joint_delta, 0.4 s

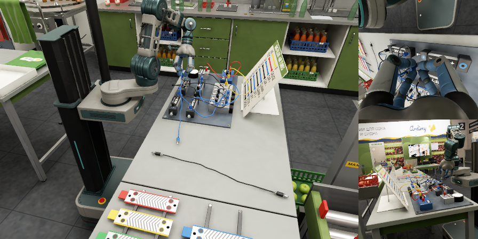R joints -20 -50 15 112 53 80 -21, 378 209 977, -4 -51 -86, 76 55 -36, 16, tips 0 -21 157, 14 0 154, 0 14 154, -17 0 155. Torso joints 568. Base. Camera 572 -1043 1584, -14 80 -59, 99 17 -1

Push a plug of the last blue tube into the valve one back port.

R511499527524425475571485t500506498i498500499m500498499r506500497 B500500500
